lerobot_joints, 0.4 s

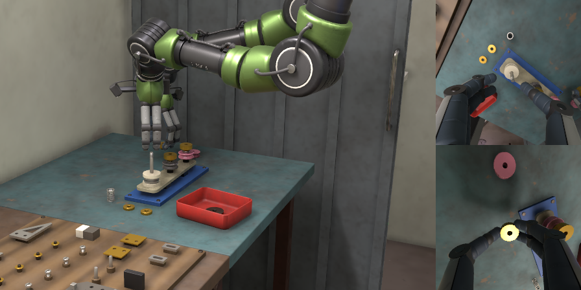R joints -9 30 45 -17 -49 -147, 648 -147 58, -16 5 -99, -95 28 17, 19, tips 0 -19 144, 12 17 145, -12 18 145. L joints -11 11 86 30 -69 129, 565 70 139, 0 0 -100, 53 -85 0, 40, tips 0 29 145, 12 -28 146, -12 -28 147. Torso joints 829. Base. Camera -99 1277 560, 37 -88 -30, -92 -39 2
{"right_j1.pos": -8.8, "right_j2.pos": 30.0, "right_j3.pos": 45.3, "right_j4.pos": -16.5, "right_j5.pos": -48.6, "right_j6.pos": -146.8, "right_grip.pos": 15, "right_thumb_x.pos": 0.0, "right_thumb_y.pos": -18.5, "right_thumb_z.pos": 143.6, "right_index_x.pos": 11.5, "right_index_y.pos": 17.3, "right_index_z.pos": 144.7, "right_middle_x.pos": -11.5, "right_middle_y.pos": 17.7, "right_middle_z.pos": 144.9, "left_j1.pos": -11.4, "left_j2.pos": 11.0, "left_j3.pos": 85.8, "left_j4.pos": 30.0, "left_j5.pos": -69.4, "left_j6.pos": 129.2, "left_grip.pos": 32, "left_thumb_x.pos": 0.0, "left_thumb_y.pos": 29.1, "left_thumb_z.pos": 145.5, "left_index_x.pos": 11.5, "left_index_y.pos": -27.9, "left_index_z.pos": 146.3, "left_middle_x.pos": -11.5, "left_middle_y.pos": -27.9, "left_middle_z.pos": 146.6, "t1.pos": 829.1, "forward.pos": 0.0, "left.pos": 0.0, "turn_left.pos": 0.0}

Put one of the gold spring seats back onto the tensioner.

{"right_j1.pos": -8.8, "right_j2.pos": 30.0, "right_j3.pos": 45.3, "right_j4.pos": -16.5, "right_j5.pos": -48.6, "right_j6.pos": -146.9, "right_grip.pos": 3, "right_thumb_x.pos": 0.0, "right_thumb_y.pos": 8.2, "right_thumb_z.pos": 130.4, "right_index_x.pos": 11.5, "right_index_y.pos": -3.0, "right_index_z.pos": 136.4, "right_middle_x.pos": -11.5, "right_middle_y.pos": -5.8, "right_middle_z.pos": 134.4, "left_j1.pos": -3.4, "left_j2.pos": 6.0, "left_j3.pos": 84.2, "left_j4.pos": 34.4, "left_j5.pos": -68.4, "left_j6.pos": 118.3, "left_grip.pos": 20, "left_thumb_x.pos": 0.0, "left_thumb_y.pos": 21.1, "left_thumb_z.pos": 145.5, "left_index_x.pos": 11.5, "left_index_y.pos": -21.0, "left_index_z.pos": 146.3, "left_middle_x.pos": -11.5, "left_middle_y.pos": -20.0, "left_middle_z.pos": 146.6, "t1.pos": 829.1, "forward.pos": 0.1, "left.pos": 0.0, "turn_left.pos": 0.0}
